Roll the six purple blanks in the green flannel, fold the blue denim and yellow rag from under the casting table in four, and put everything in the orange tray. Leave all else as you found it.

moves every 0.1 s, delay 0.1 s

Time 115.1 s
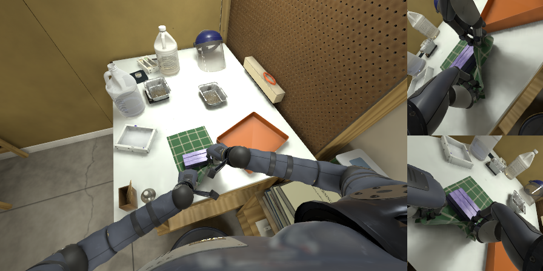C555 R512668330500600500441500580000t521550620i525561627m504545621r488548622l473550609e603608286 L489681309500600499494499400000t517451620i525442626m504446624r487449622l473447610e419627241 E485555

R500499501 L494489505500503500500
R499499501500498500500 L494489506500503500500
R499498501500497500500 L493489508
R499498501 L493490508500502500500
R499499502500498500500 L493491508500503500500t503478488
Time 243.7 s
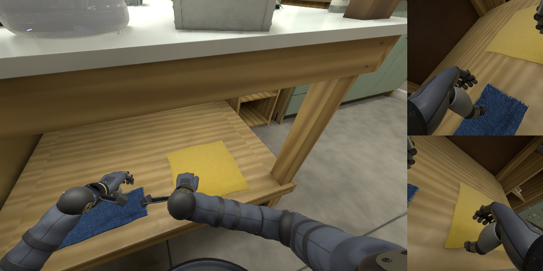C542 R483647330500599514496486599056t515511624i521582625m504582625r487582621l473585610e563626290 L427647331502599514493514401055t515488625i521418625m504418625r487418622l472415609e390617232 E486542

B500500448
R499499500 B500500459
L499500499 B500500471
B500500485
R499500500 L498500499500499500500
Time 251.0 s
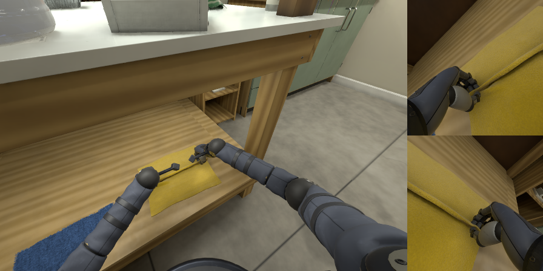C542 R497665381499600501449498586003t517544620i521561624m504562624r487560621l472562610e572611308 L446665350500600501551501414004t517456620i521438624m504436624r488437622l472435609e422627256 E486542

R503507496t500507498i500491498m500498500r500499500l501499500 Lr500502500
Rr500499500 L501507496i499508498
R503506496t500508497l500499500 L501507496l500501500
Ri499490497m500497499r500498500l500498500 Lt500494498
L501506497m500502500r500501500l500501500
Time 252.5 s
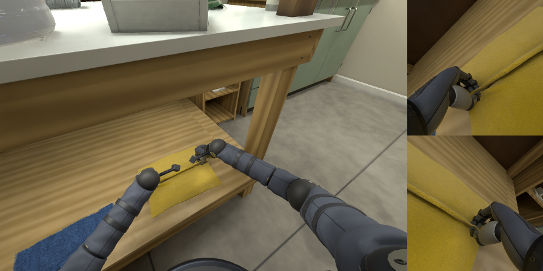C542 R498664380499600501449499586001t517544621i521561625m504560624r487556621l472558609e573611307 L447664348500600501551501414002t517456621i521438625m504439624r488442622l472440609e422627255 E486542

R500485502 L499485501
R498479505i500488496m500497499 L498480504t500491496i499510497l500501500
R497479506501499500500 L497479506501500501500
R495479507 L496479508
R494479509r500499500 L495480509
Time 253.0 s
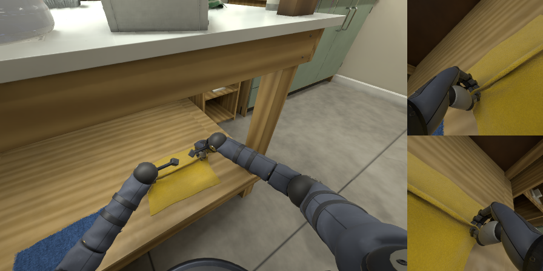C542 R497656382499600501448498586001t516544621i521561625m504559624r487556621l472557609e572607310 L446656350499600501551501414002t517456621i521439625m504440624r488442622l472441609e421625258 E486542

R493480510501500501500m500496499 L494481510501500501500m500503499r500501500
R493481511 L493481511
R493482512 L493481511
R493482512501500500500 L493482512501500500500
R494482511 L493482512501500501500
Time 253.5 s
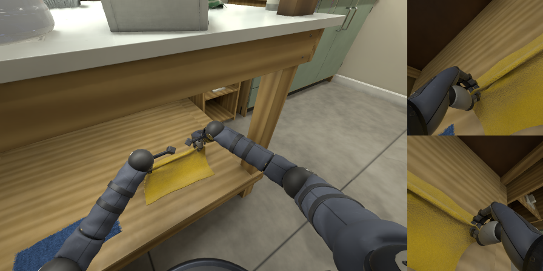C542 R493645387499600503448497586001t516544622i521560625m504559625r487555621l472557609e568603314 L442645355498600502551503414001t517456621i521439625m504440624r488443622l472441609e421621264 E486542

R493482511502500501500 L493482512502500501500
R493481512t501511495 L493481511502500501500e495490510
R493482512502500501500 L493482511502500501500
R493482512503500502500 L493482512502500502500
R493483511503500502500t501511496 L493483512503500502500
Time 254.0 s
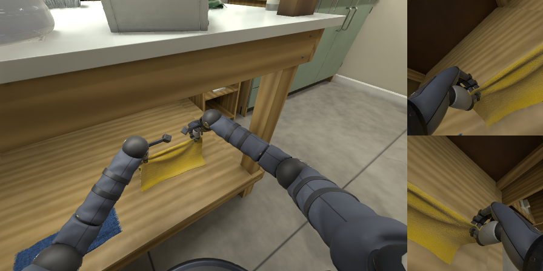C542 R490635394497600506448494585001t517544621i521560625m504559625r487555621l472557609e563598318 L438636362496600505551506414001t517456621i521439625m504440624r488443622l472441609e419616270 E486542

R493483512 L493482512
R493483512502500501500l500499500 L493483512502500501500
R493484512503500501500 L494485512502500501500
R494486511502500501500i500487496r500499500 L494486511502500501500
R495489508501500501500 L495489508502500501500
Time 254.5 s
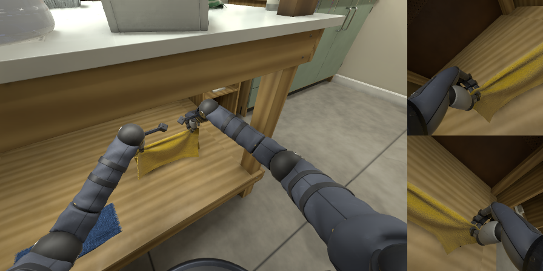C542 R486627400495599510449489585001t517544622i521561625m504559625r487555621l472556609e558594321 L435627368494599509551511415001t517456621i521439625m504440624r488443622l472441609e419612275 E486542

R496493505501500501500m500496498 L497492505
R498496503t500512495 L498496503
hold
hold
hold
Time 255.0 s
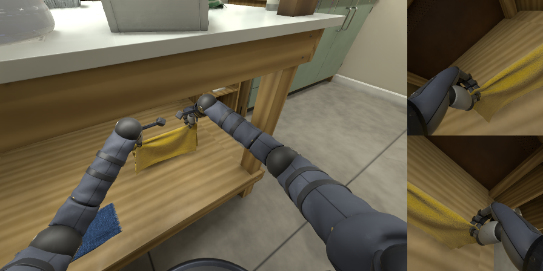C542 R484624402494599511449487585001t517544622i522560626m504559625r487554621l472556609e557592321 L433624371493599511551513415001t517456621i521439625m504440624r488443622l472441609e419610276 E486542

hold
hold
R501500500
hold
hold
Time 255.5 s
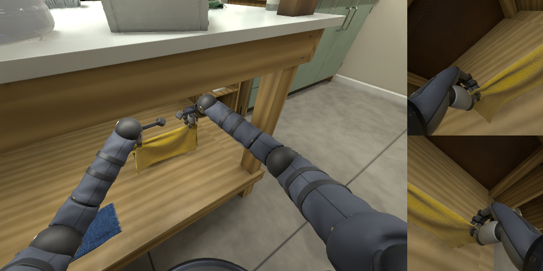C542 R485624402494599511449487585001t517544622i522560626m504559625r487554621l472556609e557593321 L433624371493599511551513415001t517456621i521439625m504440624r488443622l472441609e419610276 E486542

hold
hold
hold
hold
hold
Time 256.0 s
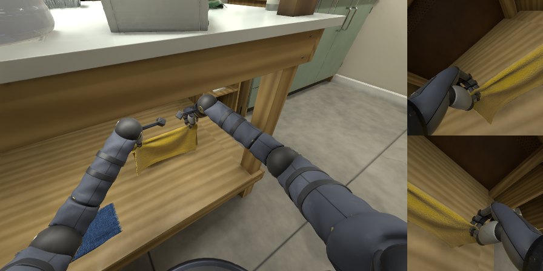C542 R485624402494599511449487585001t517544622i522560626m504559625r487554621l472556609e557593321 L433624371493599511551513415001t517456621i521439625m504440624r488443622l472441609e419610276 E486542

hold
hold
hold
hold
hold
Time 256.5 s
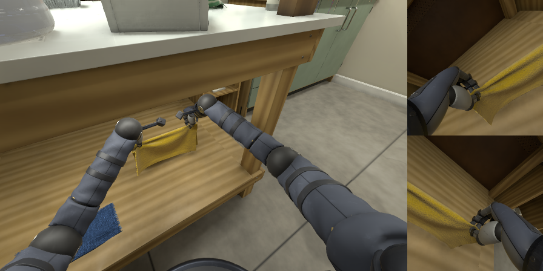C542 R485624402494599511449487585001t517544622i522560626m504559625r487554621l472556609e557593321 L433624371493599511551513415001t517456621i521439625m504440624r488443622l472441609e419610276 E486542

hold
hold
hold
hold
hold
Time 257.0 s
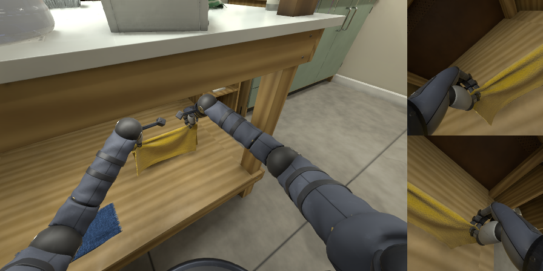C542 R485624402494599511449487585001t517544622i522560626m504559625r487554621l472556609e557593321 L433624371493599511551513415001t517456621i521439625m504440624r488443622l472441609e419610276 E486542

hold
hold
hold
hold
hold
R501502499502500501500 L501502499502500501500
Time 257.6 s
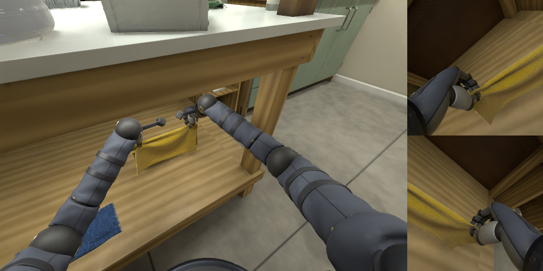C542 R485624402494599511449487585001t517544622i522560626m504559625r487554621l472556609e557593321 L433624371493599511551513415001t517456621i521439625m504440624r488443622l472441609e419610276 E486542

R502505498503501502500 L502506497503500502500
R503510496505501503500 L502510496505500503500
R503512494506500504500e516513492 L503511495507500504500
R505513492507500504500 L504513492508500504500i500511497
R506512490508500505500 L506513489508500504500t500491497
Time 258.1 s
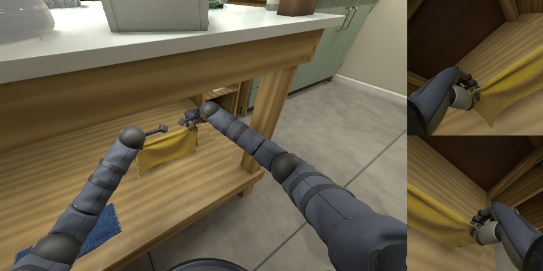C542 R486628401489598519450478584000t517544622i522560626m504559625r487554621l472556609e564599318 L435628369488597519550523416001t517456621i521438625m504440624r488443622l472441609e418616270 E486542

R508513485508500504500 L509513485507500504500
R511513482506500504500 L511512482506500504500t500490496l500501500
R512511480505500504500 L512511480506500503500i499511496m500503499r500501500e497511481
R512510480505500503500 L512511479505500503500t500490496
R512510479504500502500 L512511479504500502500l500501500
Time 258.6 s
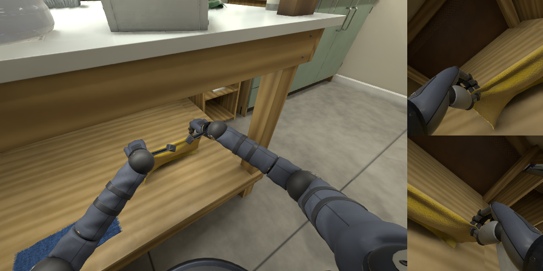C542 R491635392482593531452464580000t517544622i522560626m504559625r487554621l472556609e576609308 L439635361482593531548536420001t517455621i521439626m504440624r488443622l472442609e417623260 E486542

R512511480503500502500 L511511480503500502500
R512511480503500502500 L511510480502500502500
R512511480503500501500 L512511480502500502500
R511511480502500501500 L512511481503500501500
R511512481502500501500 L511512481502500501500
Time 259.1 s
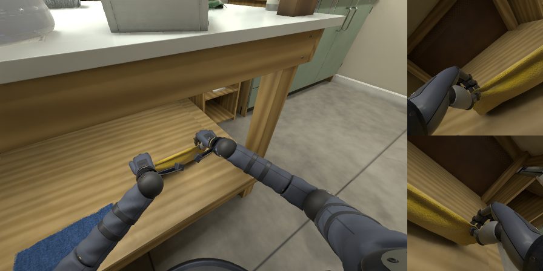C542 R497640382479591537454458578000t517544622i522560626m504559625r487554621l472556609e585615297 L446640350478591536546542422001t517455621i521438626m504440624r488444622l472442609e418628251 E486542

R511513481502500501500 L511513481502500501500e500506486
R511514482 L511515482
R510516483501500501500 L510515483501500501500
R510516483501500501500 L510516483501500501500
R510516483501500501500 L510516483501500501500
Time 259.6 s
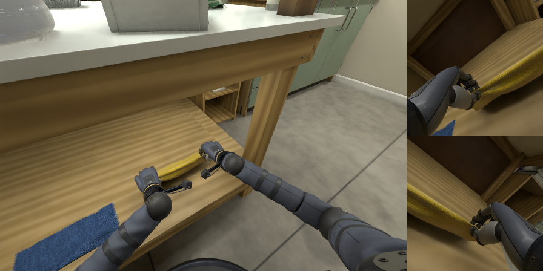C542 R503648372477589539455455577000t517544622i522560626m504559625r487554621l472556609e591619287 L451648340477589539546545424001t517455621i521438626m504440624r488444622l472442609e420631243 E486542

R509517484501500501500 L509517484501500501500
R509518485e508505483 L509518484
R509517485e508504484 L509517485
R508517486e506504484 L508516486
R507515488e504504485 L507515488
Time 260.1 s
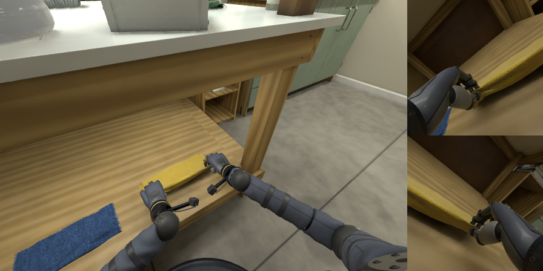C542 R508657364476588540455453576000t517544622i522560626m504559625r487554621l472556609e595622277 L456657332476588540545547424001t517455621i521438626m504440624r488444622l472442609e422634236 E486542

R505512491e502503489 L505512491
R503508494e501503492 L504509494
R502505497e501501496 L502505497
Li500512496
hold
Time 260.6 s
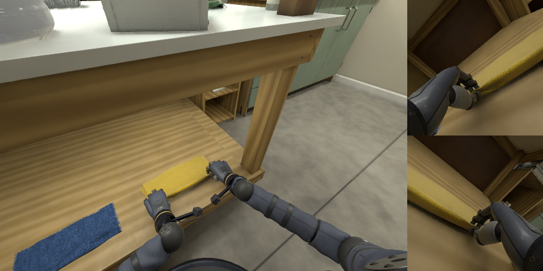C542 R510662360476588540455453576000t517544622i522560626m504559625r487554621l472556609e596623273 L458662328476588540545547424001t517455621i521438626m504440624r488444622l472442609e422634234 E486542

hold
Lm500504499
hold
R501500499t500506498i499491497m500497499r500502500l500501500 L501499499501500500500t499496498i499509497m500502499r500499500l500498500
R501500498501500500500t499495501i499497499m500501500r500506500l500506500 L501499498t498507502i499502499m500498500r499495500l500494500
R501500498t499487503i499503500m500504501r500509500l500509500 L501500498t498514503i500498500m500496501r500492500l500492500
R501500498t499487502l500506500 L501500498t498515503m500496501l500493500
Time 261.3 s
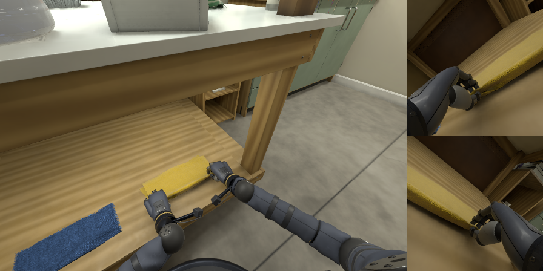C542 R510662360476588541455453576005t516540623i521560626m504560625r487559621l472561609e596623273 L459662328476588541545547424007t516461623i521439625m504439625r487440622l472437609e423635233 E486542

R501500498t499484502i499507500m500506500r500507500l500507500 L501500498t499514502i500494500m500495501r500493500l500494500
R501500498t499494501i500503500m500503500r500503500l500503500 L501500498t500506501i500497500r500497500l500497500
R501500498t500494501i500505500m500505500r500506500l500506500 L501500498t500505500i500495500m500495500r500495500l500496500
R502500498t500498500r500504500 L502499497t500502500i500497500r500497500l500497500
R504500495t500498500i500503500m500504500r500504500l500504500 L503499495t500502500i500497500r500497500l500497500
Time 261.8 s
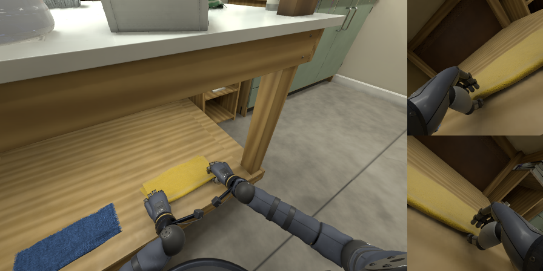C542 R511662358476588541455453576026t515526625i521567626m504567625r487568621l472569610e597623272 L459662327476588541545547424027t515474625i521432625m504432625r488432622l472430609e423635233 E486542

R505499492499500499500 L505500492499500499500t500502500i500498500m500498500r500498500l500497500
R505499490t500498500i500502500m500502500r500502500l500502500 L506500490
R505500491m500502500l500502500 L506500490t500502500i500498500m500498500r500498500l500498500
R506500491499500500500 L506499491499500500500e501500498
R506500490t500498500i500502500m500502500r500501500l500502500 L506500491498500499500t500502500i500498500r500498500l500499500e500500498
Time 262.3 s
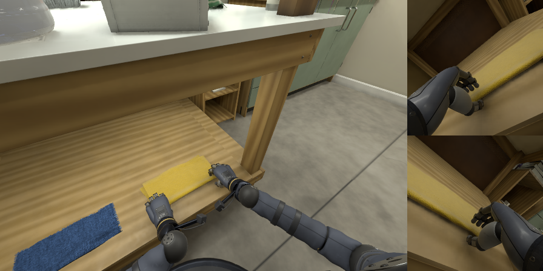C542 R514662354477589540455454576031t515524625i521570626m504570625r487571621l472572610e600622268 L462661322477589540546546424032t515476625i521430625m504430625r488429622l472427609e424635230 E486542

R505500490499500499500r500501500 L505500491i500499500r500499500l500499500
R505499491498500499500t500497500i500503500m500502500r500503500l500503500 L505499491499500499500t500503500i500497500m500497500r500497500l500497500
R504494495496500498500m500502500 L504494494497500498500i500498500r500498500
R502489497495500497500t500497500i500502500m500502500r500503500l500503500 L502489496495500497500t500503500i500497500m500496500r500497500l500497500
R501486498494500497500t500497500i500503500m500503500r500503500l500503500 L501487498494500497500t500503500i500498500r500498500l500497500
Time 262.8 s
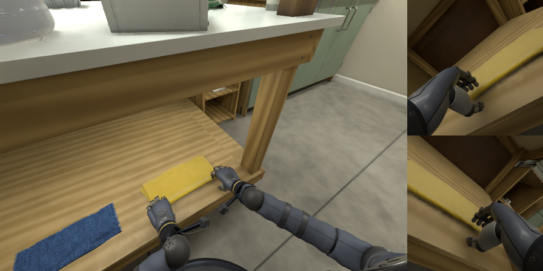C542 R516659350480591535454460579037t515521625i521573626m504573626r487574621l472576610e604619269 L465659318480591535547540422038t515479625i521427625m504426625r488426622l472424609e425636229 E486542

R500486498494500496500 L500486499494500497500t500503500i500497500m500497500r500497500l500497500
R498486502493500496500t500496500i500504500m500504500r500504500l500503500 L499485502493500496500t501504500i500497500m501497500r500497500l500496500
R497485506492499495500r500502500 L496484506492500495500i500497500r500497500
R495484508492499495500t501495500i500504500m500504500r500504500l500504500 L495484508492500495500t500504500i500496500m500496500r500496500l500496500
R495483509492500495500t501497500 L495484509492500495500t500503500
